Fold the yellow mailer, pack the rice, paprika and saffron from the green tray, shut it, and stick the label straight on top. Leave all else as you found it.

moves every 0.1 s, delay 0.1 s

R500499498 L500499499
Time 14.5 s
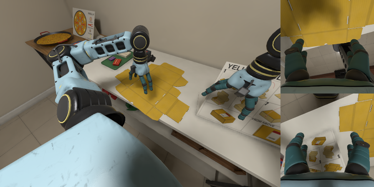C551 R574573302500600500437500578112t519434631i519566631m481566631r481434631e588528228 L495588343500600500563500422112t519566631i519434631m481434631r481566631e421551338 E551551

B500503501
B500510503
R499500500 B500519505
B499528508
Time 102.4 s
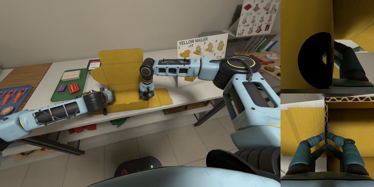C550 R504619346500600500401500486000t519492630i519506630m481507630r481494631e572548314 L446612343490570571401500487000t519506631i519490631m481492631r481508631e384569268 E490550

Ri500487493m500484492r500517491 Lt500524499i500477499m500476499r500523499
Rt500508497i500488494m500485493r500516492 Lt500523500i500480500m500478500r500521500
Lt500515500i500486500m500485500
Ri500489495m500486493r500515493 Li500495500
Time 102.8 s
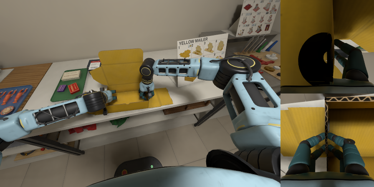C550 R504619346500600500401500486000t519492630i519506630m481507630r481494631e572548314 L446612343490570571401500487037t519526631i519473631m481474631r481525631e384569268 E490550

Rt500508497
hold
Rt500507497
Rr500514493
hold
Rm500487493 L500493497498500499500
L500483494494500499500
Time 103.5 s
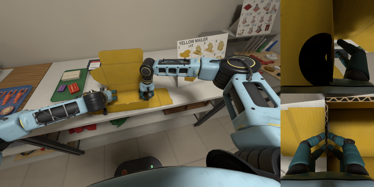C550 R504619346500600500401500486000t519492630i519506630m481507631r481493631e572548314 L446612343490570571401500487047t519532631i519469631m481468631r481532631e384569268 E490550

L498472491488500498500
L497463491483500498500
L493460491480500497500
R500502499 L490461492478501495500
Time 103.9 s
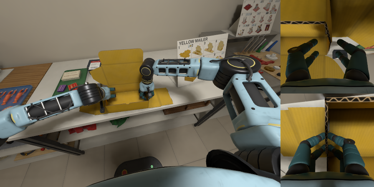C550 R504619346500600500401500486000t519492630i519506630m481508630r481494631e572548314 L445603341492579561401500487047t519532631i519469631m481468631r481532631e383563270 E490550

L484468492479502491500
R500503499 L476479493480503487500
L469487494482503484500
L466492495484504482500
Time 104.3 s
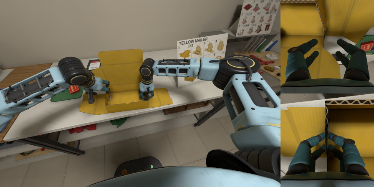C550 R504619346500600500401500486000t519492630i519506630m481508630r481494631e571548314 L439594338502592540401507488047t519532631i519469631m481468631r481532631e380559266 E490550

L465494495484504482500
L466494495484504482500
L466494495484504482500
L466495495484504482500
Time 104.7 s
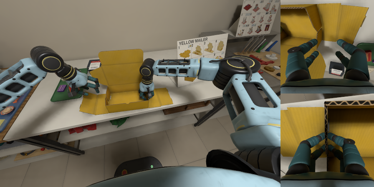C550 R504619346500600500401500486000t519492630i519506630m481508630r481494631e572548314 L429592336521595523403524490047t519532631i519468631m481468631r481532631e377558262 E490550

L462500494487503484500
L455510493491502488500e494501488
L448520492496501491500e492502484
L443527491499500493500
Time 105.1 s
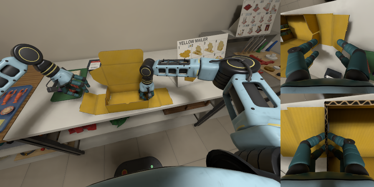C550 R504619346500600500401500486000t519492630i519506630m481508630r481494631e572548314 L414593334541591506410541488047t519532631i519468631m481468631r481532631e374559257 E490550

L449531492500500495500
L463535494
L479538496
L491541498
